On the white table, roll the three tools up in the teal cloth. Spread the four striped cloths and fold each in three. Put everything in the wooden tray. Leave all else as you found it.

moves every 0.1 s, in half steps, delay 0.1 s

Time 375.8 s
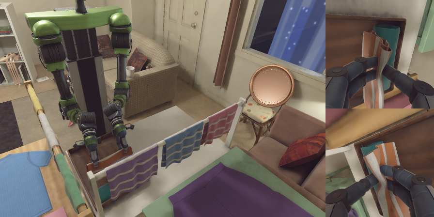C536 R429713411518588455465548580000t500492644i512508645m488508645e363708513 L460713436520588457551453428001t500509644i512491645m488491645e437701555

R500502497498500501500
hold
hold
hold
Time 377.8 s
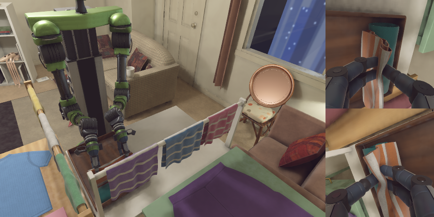C536 R431719408518587453465550579000t500492644i512508645m488508645e363708512 L463719432520587455550451429001t500509644i512491645m488491645e438700554

R491532515 L491532515
R486532521495500497500 L486532521495500497500
R484530525495500497500 L481530525495500497500
R481534528495498497500 L481532528493500495500
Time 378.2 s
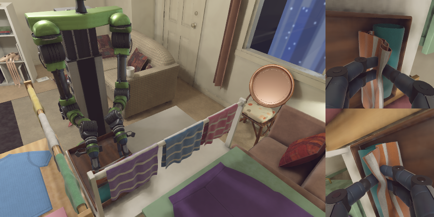C536 R429724410519585451466552578000t500492644i512508645m488508645e360709517 L461724435522585453550449430001t500509644i512491645m488491645e437702559

R481534528495498497500 L480534529
R480534529495496497500 L478536530495500494500
R478534530495496497500 L478536530
R476534531495496497500 L476534531495500494500
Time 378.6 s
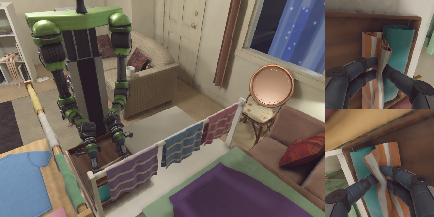C536 R426730415522583449466555576000t500492644i512508645m488508645e355710523 L458730439524584451548446431001t500509644i512491645m488491645e436705565

R475532533495496497500 L476532531
R476532531495498497500 L478532533493498495500
R478530530493498495500 L478530530493498495500
R480528529493498495500 L478530530493498495500
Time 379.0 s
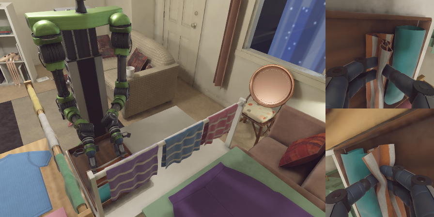C536 R422734419524581447466558574000t500492644i512508645m488508645e350711529 L454735444527581449547442433001t500509644i512491645m488491645e434707571

R480528529493498495500 L480526529495500494500
R480526529493498495500 L480526529495500494500
R480524529493498495500 L481524528495500494500
R480524529493498495500 L481524528493500495500
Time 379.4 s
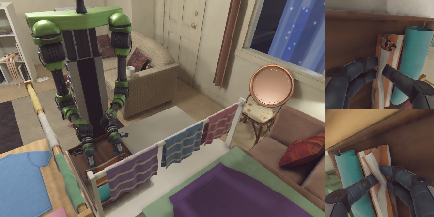C536 R419738424527579445466562571000t500492644i512508645m488508645e345711535 L451739448530579446545439435001t500509644i512491645m488491645e434708576

R480522526493498495500 L480522526493500495500
R485520522 L483520524
R489516519496498498500 L488516517498498497500
R494510512 L493510511
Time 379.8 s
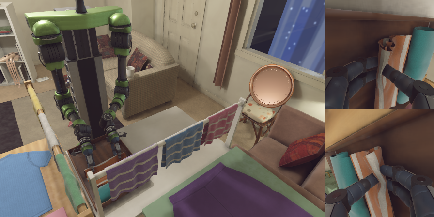C536 R416741427530577443467564569000t500492644i512508645m488508645e342711539 L448741451531577444544436437001t500509644i512491645m488491645e433709579

R496506508499498498500 L497506505499500498500
hold
L500502503
hold
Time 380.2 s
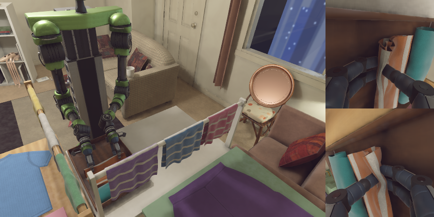C536 R416742428531576443467565568000t500492644i512508645m488508645e341710541 L447742452532576444543436437001t500509644i512491645m488491645e433709580

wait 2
R501498502t500515492i500488495m500489495 L500500503t500484491i500512495m500513494
Rt500506496i500496497m500496498 L500498503t500493496i500504498m500505497
R501496502t500493501i500506501m500507501 Lt500506500i500494501m500494500
Rt500487502i500511501m500512501 L500498503t500512502i500489502m500489502
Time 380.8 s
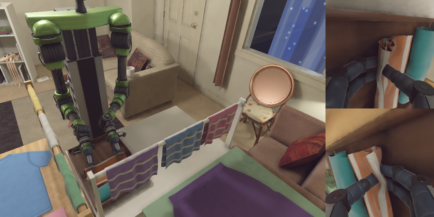C536 R416742428531576443467565569000t500492643i512509645m488508645e341710541 L448742452532576444543436437001t500509644i512491645m488491645e433709580

Rt500486503i500512502m500513502 Lt500513502i500488502m500488502
Rt500492501i500508501m500508501 Lt500508501i500493501m500493501
Ri500503500
Rm500501500 Lt500500501
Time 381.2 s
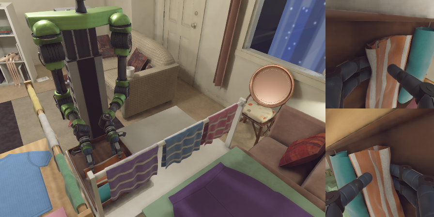C536 R416741428531576443467565569025t500479645i512520646m488521647e341710541 L448741452532576444543436437025t500522645i512480647m488480647e433709580

Lt500499500
Rm500499500
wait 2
R496502508500502500500 L495502507
R491502515503502500500i500501500m500501500 L490502513501500502500t500501500i500499500m500499500
R484502525504502502500 L483500524502500503500
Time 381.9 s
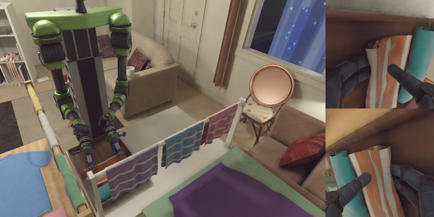C536 R415741428530576443467565569025t500479645i512520646m488520647e340710541 L447742453532577444543436437024t500521645i512480647m488480647e433709581

R479500532507502502500t500498500i500502500m500502500 L478500530505498503500t500502500i500498500m500498500
R474498538508502504500 L473496537507500505500i500499500m500499500
R471494541509502505500t500498500i500502500m500502500 L471496541511500507500t500502500i500498500m500498500
R471488541513502507500 L471490541512500508500t500502500
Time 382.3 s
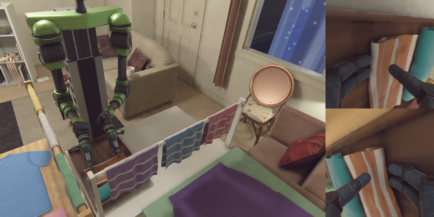C536 R411741433528579446467561572028t500477645i512522646m488522647e337709545 L443741458530579447545439435028t500523645i512478647m488478647e433710584

R474484538515504509500t500498500i500503500m500503500 L473484537514500512500t500503500i500497500m500497500
R480472529519504511500t500498500i500502500 L480470529517498512500i500498500m500498500
R486460521522504511500t500497500i500503500m500503500 L485460520521498514500t500503500i500497500m500497500
R493448513524504511500 L492448512522498515500
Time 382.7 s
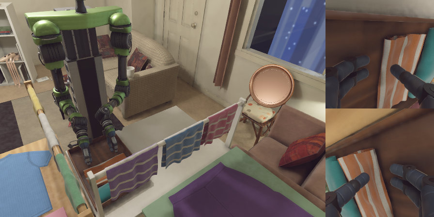C536 R407737438523585453465552578033t500474645i512525646m488525647e336709547 L439737463525585454549448430033t500526645i512475647m488475647e433710585

R496440508524504511500t500498500i500502500m500502500 L495440507522500515500t500502500i500498500m500498500
R503436498523504510500 L500436497521500514500
R511436488519504508500t500498500i500502500m500502500 L510436487519500511500t500502500i500498500m500498500
R522438473516506508500 L522438473515500509500t500501500
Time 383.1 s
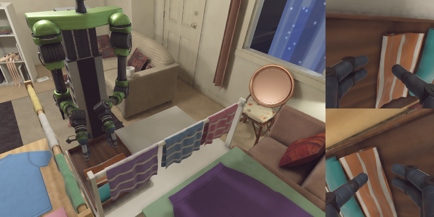C536 R407727439517592464465540584038t500472645i512527647m488527647e342711540 L439728463518592465553461425038t500528645i512473647m488473647e432709578

R530440461515506506500 L532442460513500507500t500501500
R535448457512506506500 L535450457511500507500
R530458461510504503500 L530460461509500505500
R521474475 L521474475
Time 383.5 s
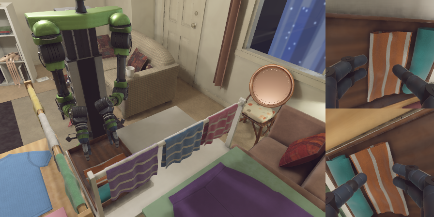C536 R412719432513594470466533588040t500471645i512528647m488528647e352711527 L444719457514595471555468423040t500529645i512472647m488472647e433706567

hold
hold
hold
hold
